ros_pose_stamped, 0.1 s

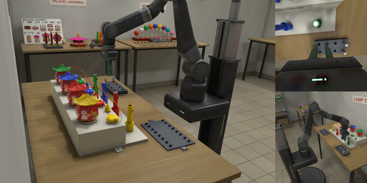R 523 -157 118, 1 1 -100, -2 -100 -1, 24. Base. Camera 977 972 460, -46 -82 -34, -88 48 5
pose: {position: {x: 0.5233, y: -0.1573, z: 0.1183}, orientation: {x: -1.000, y: 0.011, z: -0.005, w: 0.005}}
gripper: {position: 0.0244}
base: {forward: 0.0000, left: 0.0000, turn_left: 0.000}

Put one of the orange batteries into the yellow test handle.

pose: {position: {x: 0.5091, y: -0.2147, z: 0.1115}, orientation: {x: -1.000, y: 0.011, z: -0.004, w: 0.001}}
